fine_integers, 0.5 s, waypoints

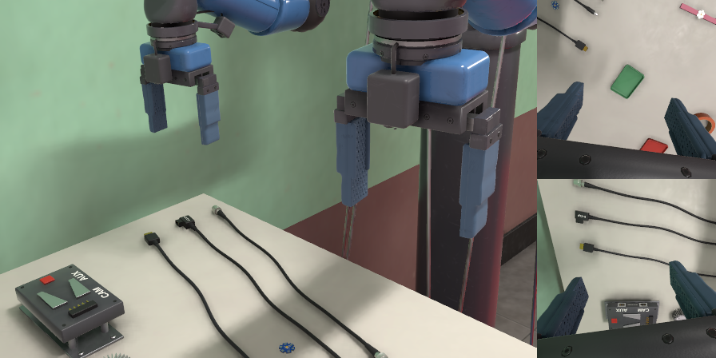R 402 -224 214, 0 0 -100, 0 100 0, 94. L 593 230 290, 0 0 -100, 0 100 0, 94. Base. Camera 1042 447 530, -71 -58 -40, -61 79 -5
40209,-22444,21446,-28,31410,9,9400,59257,22975,28993,-3,31412,22,9400,0,0,0

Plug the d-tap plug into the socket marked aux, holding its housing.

40113,-22437,21566,-25,31411,-18,9400,59307,23131,29018,0,31418,1,9400,1263,341,259
